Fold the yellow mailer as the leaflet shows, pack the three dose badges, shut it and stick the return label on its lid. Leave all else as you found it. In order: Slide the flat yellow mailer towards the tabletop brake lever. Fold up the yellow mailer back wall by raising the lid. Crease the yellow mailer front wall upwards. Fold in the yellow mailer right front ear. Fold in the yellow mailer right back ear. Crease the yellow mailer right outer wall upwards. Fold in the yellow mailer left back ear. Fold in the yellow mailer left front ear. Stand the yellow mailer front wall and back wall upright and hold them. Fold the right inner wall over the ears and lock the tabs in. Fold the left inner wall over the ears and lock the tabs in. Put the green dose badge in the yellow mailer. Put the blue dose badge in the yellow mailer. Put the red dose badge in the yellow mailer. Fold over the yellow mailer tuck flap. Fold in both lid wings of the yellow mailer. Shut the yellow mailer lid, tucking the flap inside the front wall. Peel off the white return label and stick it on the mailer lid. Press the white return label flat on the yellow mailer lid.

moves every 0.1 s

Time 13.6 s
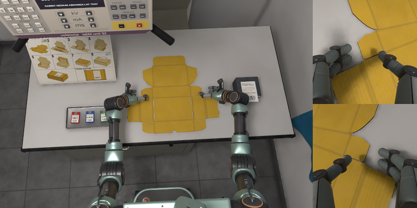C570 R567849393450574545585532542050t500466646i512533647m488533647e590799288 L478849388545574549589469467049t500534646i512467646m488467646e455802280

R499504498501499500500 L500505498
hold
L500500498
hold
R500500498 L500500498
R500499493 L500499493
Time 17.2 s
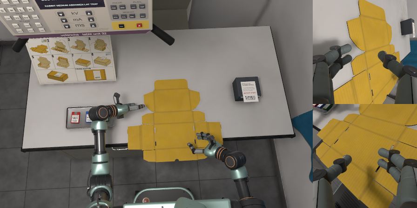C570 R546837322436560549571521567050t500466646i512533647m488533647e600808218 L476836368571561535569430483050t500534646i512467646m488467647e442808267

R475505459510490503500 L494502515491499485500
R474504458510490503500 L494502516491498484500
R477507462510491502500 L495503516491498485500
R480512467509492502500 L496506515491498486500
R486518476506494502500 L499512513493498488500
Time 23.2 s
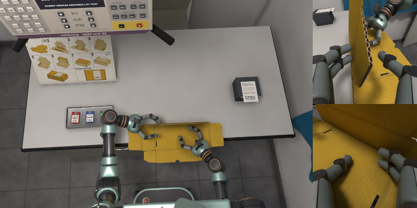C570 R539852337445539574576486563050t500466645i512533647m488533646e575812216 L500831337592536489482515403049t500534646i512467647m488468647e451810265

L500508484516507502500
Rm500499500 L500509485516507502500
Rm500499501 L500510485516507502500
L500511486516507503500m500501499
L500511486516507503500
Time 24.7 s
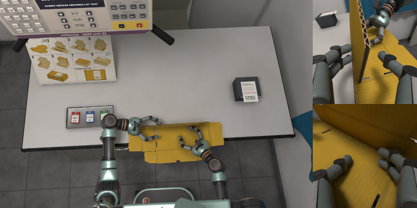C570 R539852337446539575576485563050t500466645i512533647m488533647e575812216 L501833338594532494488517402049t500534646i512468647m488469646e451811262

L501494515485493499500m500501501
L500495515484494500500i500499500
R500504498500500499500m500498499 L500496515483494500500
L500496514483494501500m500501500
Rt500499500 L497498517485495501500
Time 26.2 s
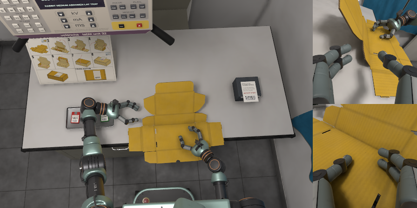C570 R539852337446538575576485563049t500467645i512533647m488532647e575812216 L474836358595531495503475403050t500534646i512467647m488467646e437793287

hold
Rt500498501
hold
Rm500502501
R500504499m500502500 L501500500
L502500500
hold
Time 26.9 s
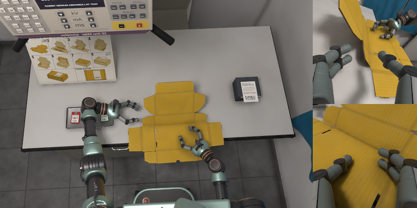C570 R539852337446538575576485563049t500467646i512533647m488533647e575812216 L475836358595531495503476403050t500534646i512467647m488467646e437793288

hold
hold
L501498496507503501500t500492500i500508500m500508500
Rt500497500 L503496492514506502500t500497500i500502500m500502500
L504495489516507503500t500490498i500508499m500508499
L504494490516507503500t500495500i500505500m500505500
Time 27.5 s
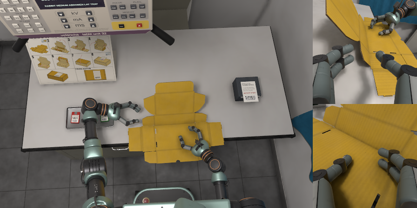C570 R539852337446538575576485563050t500466645i512533647m488533647e575812216 L476835355594535494496491400040t500528645i512471647m488472646e437797283

L503494490516507503500
L503495490517508503500t500497501i500504501m500504501
L504496490516508502500t500495499i500504499m500503499
R500502498 L504495490516507502500t500486495i500511497m500511497
R501492496500499499500 L504494490516507503500t500497499i500503499m500503499
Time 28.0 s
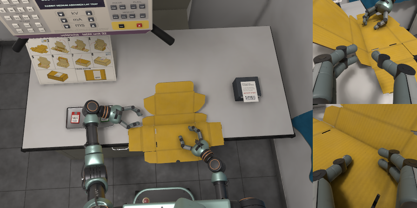C570 R539852337446538575576485563050t500466645i512533647m488533647e575812216 L478833350591542493482522404022t500519644i512480646m488480645e437802276

R501481493501498498500t500498501 L504495490516507503500t500504501i500499501m500499501
R500476487506495496500t500501500m500499500 L504495489516507502500t500507503
R497481480511491494500 L503494488516507502500
R495488478514490493500 L503494488516508503500
R494493480514491493500t500501500 L504495490516508503500
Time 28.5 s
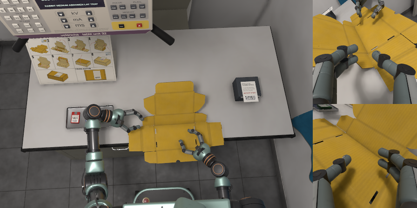C570 R538844329440533573567470568051t500465646i512533647m488533647e577809208 L479830344587549495468548419026t500522646i512479647m488479646e437806269

R494496481514490493500 L504495491516507503500
R493496480514490493500 L504495490516507503500
R493496480515490493500 L504495489516507502500
R493496480515490493500 L504495489516507502500
R494497480514490493500 L506495489516507503500
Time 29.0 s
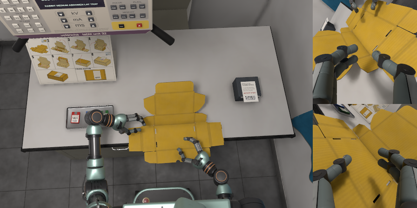C570 R534841319431523569549444567050t500466646i512533647m488533647e579806202 L481828339584554499455568442026t500522646i512479647m488479646e438809262

R494497480514490493500 L510496489516507503500
R494496481515490493500 L521499490514507502500
R493496481514490493500 L532502492511505502500
R494496480514490493500 L542505495506503501500
R494496480514490493500 L547508497
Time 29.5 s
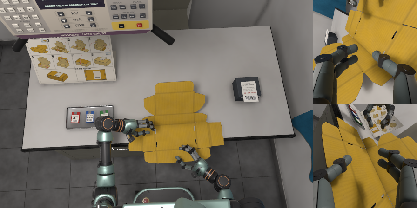C570 R530839308422516560528422556050t500466646i512533647m488533647e581803198 L495829335582557503448577464026t500522646i512479647m488479646e451813256

R494497480514490493500 L543514498
R493499480515490493500 L535521498
R493507477514490493500 L520527499
R494518476511492494500 L507529499
R496532484507495496500 L501528499
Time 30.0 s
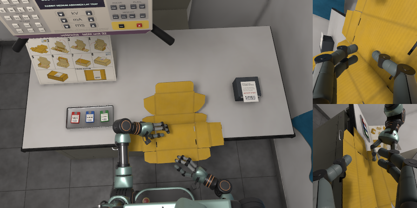C570 R527843296414512549508408538050t500466646i512533647m488533647e582802195 L510841335582557502448577464026t500522646i512479647m488479646e465813254

R499539494 L499523499
R500526499 L500519499
L500515498
R500500499 L500508498
hold
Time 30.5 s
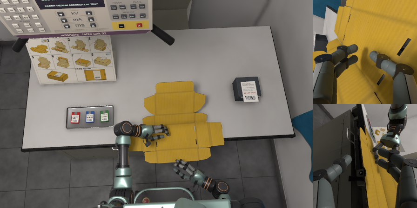C570 R526853294413512548507407535050t500466646i512533647m488533647e580804199 L510850335582557503448577464021t500517644i512479647m488479646e464813254

L500502499t500507502
Lt500508502
Lt500509502
Lt500511503
R500500500 Lt500511503
Lt500512503
R500500501 Lt500513503
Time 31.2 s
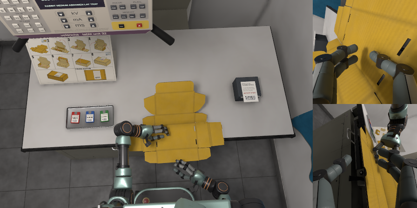C570 R526854294413512548507407536050t500466646i512533647m488533647e581804199 L510850335582557503448577464021t500518644i512479647m488479646e464813254

Lt500514504
Lt500515504
Lt500515504
R499500506 Lt500516504
R499500516
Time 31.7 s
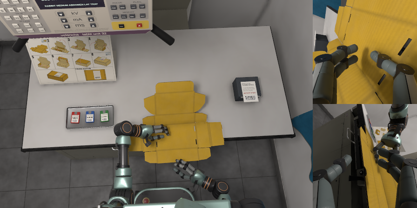C570 R526854296413512548507407536050t500466646i512533647m488533647e580805200 L510850335582557503448577464023t500519645i512479647m488479646e464813254

R499500524 Lt500516503
R498500526 Lt500517503
R498493521499499499500
R499482510498499498500 Lt500518503
R499476504496497496500
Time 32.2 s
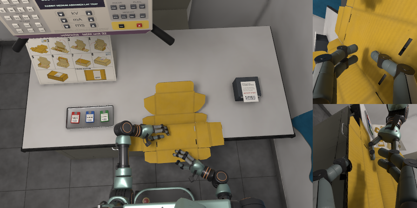C570 R525851306413514547505407537050t500465646i512533647m488533647e580808207 L510850335582557503448577464024t500520645i512479647m488479646e464813254

R497476506492495494500
R495478510490494492500 Lt500518503
R495481512489493491500t500506499 Lt500519504
R495483515489494490500t500508499 Lt500520504
R494484519490494490500t500510499 Lt500521504
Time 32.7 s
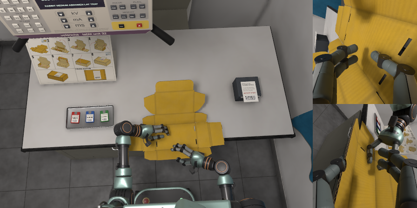C570 R524841311412536533486416553056t500460646i512532647m488533647e580811213 L510849335582557503448577464024t500520645i512479647m488479646e464813254

R494486523492495491500t500511499
R495488527494497494500t500512499
R496492528497499497500t500513498
R496497528
R497500523t500512498
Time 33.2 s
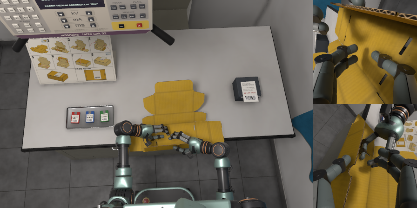C570 R522837324415547524475424560050t500466646i512532647m488533647e575815230 L510849335582557503448577464025t500521645i512479647m488479646e465813254

R498500512
R499500495
R500500477t500504499
R502503467t500501500
R503509465t500497501
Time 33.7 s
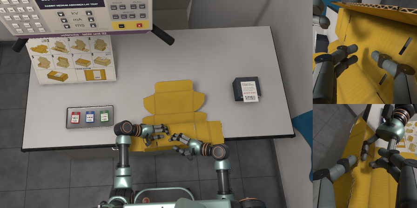C570 R522838318415547525475424560041t500475644i512532647m488533647e576814224 L510849335582557503448577464025t500521645i512479647m488479646e465813254

R510509469t500495501
R520504474500499500500t500494501
R529499478t500494501
R533496481
R525496487
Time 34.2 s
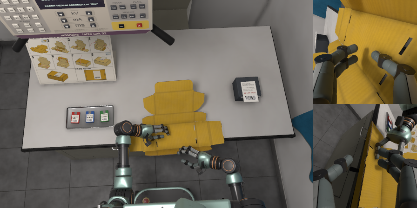C570 R534839304415547524474424559048t500467645i512532647m488533647e596808212 L510849335582557503448578464025t500521645i512479647m488479646e464813254

R511497494
hold
hold
Lt500519503
hold
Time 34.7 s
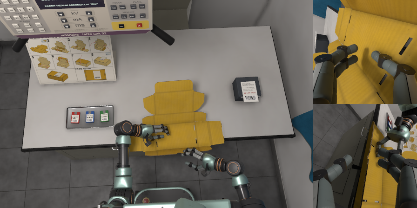C570 R537839303415547524474424559049t500467646i512532647m488533647e602805211 L510849335582557503448577464025t500521645i512479647m488479646e465813254

R502500500500499500500t500496500i500504500m500504500
R512501504502493499500t500495500i500505500m500505500
R523502508504487497500
R529502510505484496500
R530501509505483496500
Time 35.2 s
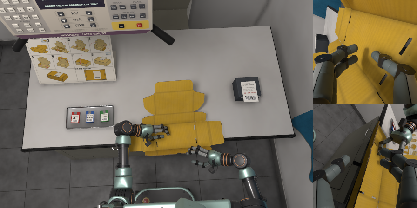C570 R546840305414549512463422550058t500462646i512537647m488537647e613804221 L510849335582557503448577464025t500521645i512479647m488479646e464813254

R529501509505483496500t500499500
R528502510505484497500
R528506516505486497500
R525509522504489497500
R514503526502494498500
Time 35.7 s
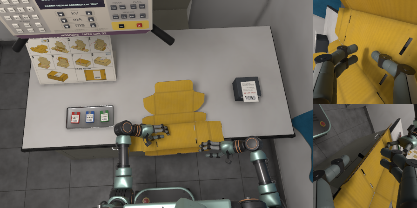C570 R562843313416554493447421531059t500461646i512537647m488537647e618803238 L510849335582557503448577464025t500521645i512479647m488479646e464813254

R502496530
R493493530
R488493528 Lt500518502
R481493523
R475493517500500500500
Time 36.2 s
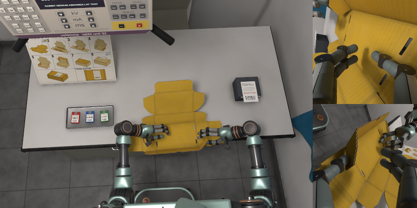C570 R558840328416554492446421529060t500461646i512537647m488537647e609807253 L511849335582557503448577464025t500521644i512479647m488479646e465813254

R470494507500500503500t500501500 Lt500518503
R470496498500500505500
R473500490500501507500 Lt500518504
R478504485499501507500
R483507483499500506500t500502500
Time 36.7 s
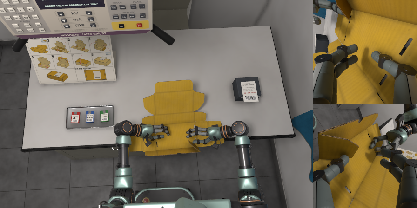C570 R544839327412546492454417530059t500461646i512537647m488537647e598812252 L511849335582557503448577464025t500521644i512479647m488479646e465813254

R488507485500500505500
R494505491
R500500499500500500500
R511493512500500495500t500499500
R523489522501500491500
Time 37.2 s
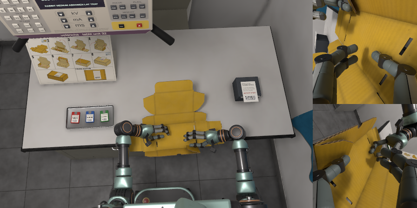C570 R543840325411545492455416530058t500463646i512537647m488537647e598812251 L510849335582557503448578464025t500521644i512479647m488479646e465813254

R534494518501500491500 Lt500518504
R538500509502499493500t500499500
R534501509507498495500
R527500513513496497500
R522500516516495498500 Lt500517504
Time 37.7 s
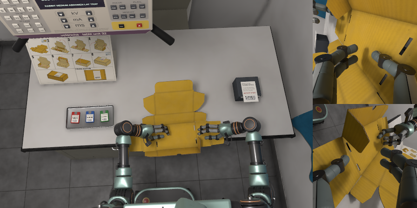C570 R561839333417556495444419519059t500462646i512537647m488537647e609806257 L510849335582557503448577464025t500521645i512479647m488479646e464813254

R520500518516495499500
R515501522515494500500
R509503528515494500500
R502505534515493500500
R498505539515492501500
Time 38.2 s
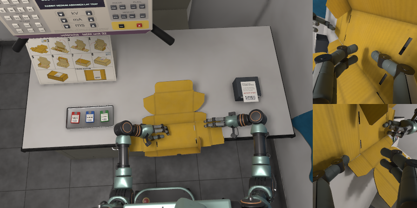C570 R568841348417556502444418489059t500462646i512537647m488537647e609803268 L510849335582557503448577464025t500521645i512479647m488479646e464813254

R493506538514491501500
R488506534513490500500
R480504521508488500500 Lt500518503
R474502507504487500500
R482498490501492500500
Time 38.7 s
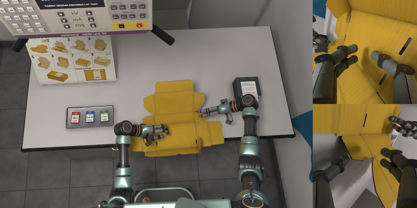C570 R560844362416554494452421463059t500462646i512537647m488537647e596797288 L510849335582557503448577464025t500521645i512479647m488479646e465813254

R496493475
R500490468
R495489468500499500500
R486491474 Lt500518502
R478492480500500501500
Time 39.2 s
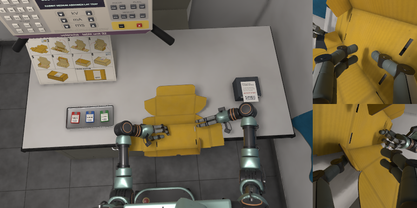C570 R557839347417555492452421461060t500461646i512537647m488537647e600805273 L510849335582557503448577464025t500521645i512479647m488479646e464813254

R472494488500500504500
R469496495499500506500
R471501504499500507500t500501500
R475505509499500507500
R481508511499500506500 Lt500517504
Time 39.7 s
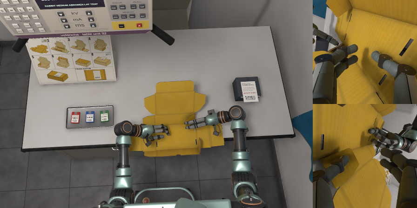C570 R542839346412546492460417462059t500461645i512537647m488537647e591808272 L511849335582557503448577464025t500521644i512479647m488479646e465813254

R486509511500500505500t500501500
R492505507
R500500500500500499500
R514493490500500495500t500499500
R528488484501500492500
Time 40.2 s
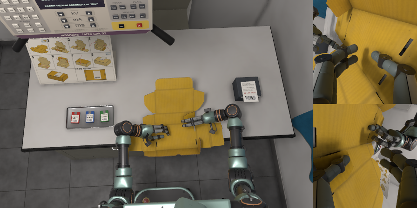C570 R541840348411545492461416462058t500462645i512537647m488537647e590808273 L510849335582557503448577464025t500521645i512479647m488479646e465813254

R536492489501500491500
R537496497500500492500
R525489499496504492500
R509477496492508492500
R502471493490510491500
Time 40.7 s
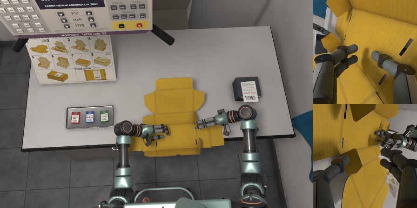C570 R556834344419558494446422469059t500462645i512537647m488537647e602806269 L510849335582557503448577464025t500521645i512479647m488479646e464813254

R501473493490510492500
R500484495494506495500
hold
R499499500499500500500
hold
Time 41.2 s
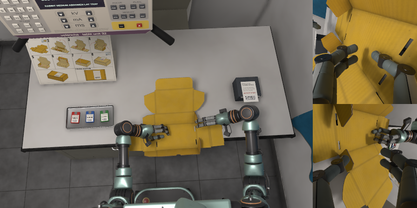C570 R556826342424564496437424483059t500462645i512537647m488537647e604806267 L510849335582557503448577464025t500521645i512479647m488479646e465813254

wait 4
R499499500
hold
hold
R516507491499504504500t500504500i500495500m500496500
R534514483498509508500t500505500m500495500
R543517478498511510500t500505500i500495500m500495500 L499505497500500501500
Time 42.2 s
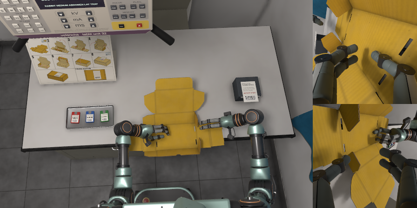C570 R563829339420560500441420488053t500464645i512534647m488535647e613804260 L510849335582557503448577464025t500521645i512479647m488479646e465813254

R542516479499510511500t500505500i500495500m500495500
R540517480498510510500i500496499m500497499
R540517480498510510500t500511498i500491498m500492499
R541516479498510510500t500503499i500497499m500497499
R540516480498510510500t500499500i500501500m500500501
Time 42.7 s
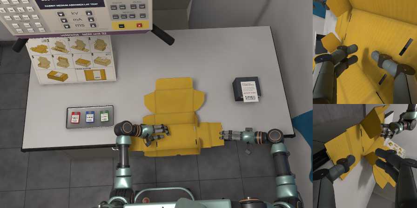C570 R586838328411543514456410501036t500474644i512526646m488527646e632792243 L510849335582557503447577464025t500521645i512479647m488479646e465813254

R539518480498511510500m500502501
R535521481498510510500t500497501
R523530487499508508500
R509541494501507506500
R498546498501505504500
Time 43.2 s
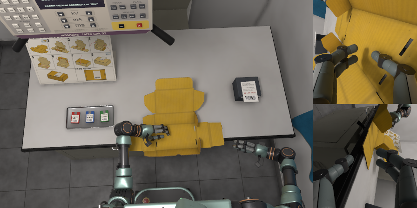C570 R602853321409528529473404508043t500470645i512529646m488529647e629795241 L510849335582557503447577465025t500521645i512479647m488479646e465813254

R491545500501504503500
R482535502500502502500 L499506498
R475523503500501501500
R473511504500501500500
R474501505
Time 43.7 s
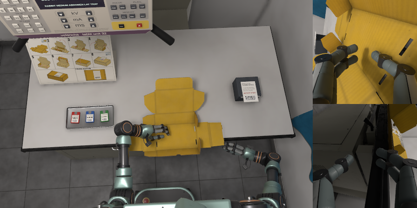C570 R592870322409524533478403508043t500469645i512529646m488529647e616804250 L510849335582557503447577464025t500521645i512479647m488479646e465813254

R483486504500497498500
R492474502500493497500
R495468501501491495500
R493467501501489493500
R491468502502488491500
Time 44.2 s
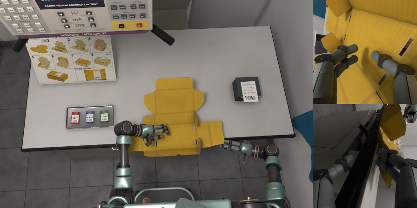C570 R586857323407531522470405504042t500469645i512529646m488529647e621801243 L511849335582557503447577464025t500521645i512479647m488479646e465813254

R489469503503488489500
R485471502503489489500 Lt500517503
R480475502503489490500
R474485501504490491500m500502499
R469496501504492492500
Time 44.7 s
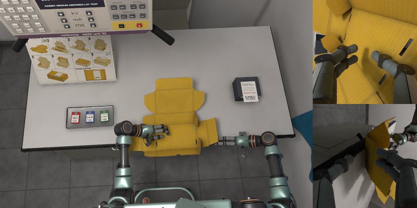C570 R577845324412548505452413490042t500469645i512529646m488529647e625798244 L511849335582557503447577464025t500521645i512479647m488479646e465813254

R468502499503494492500
R468503499502497493500m500502500
R467503498501499495500
R473502498
R500500500m500502501
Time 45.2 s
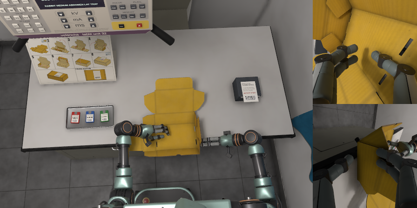C570 R561846323417556502444419485043t500469645i512529646m488530646e614806243 L510849335582557503447577464025t500521645i512479647m488479646e465813254

R528498502500500501500m500501501
R543496503500500502500m500501501
R544495503500500503500
R543491504m500499500
R538486505500500501500
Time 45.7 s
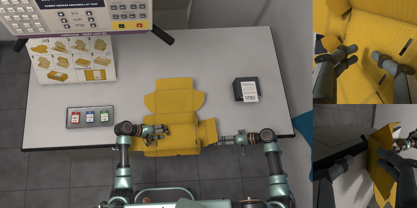C570 R581844325416554502447417485043t500469645i512529646m488531647e626797246 L510849335582557503447577464025t500521645i512479647m488479646e465813254

R525474508
R510463512500500499500
R503458513500500498500
R501461512500500498500
R500475507
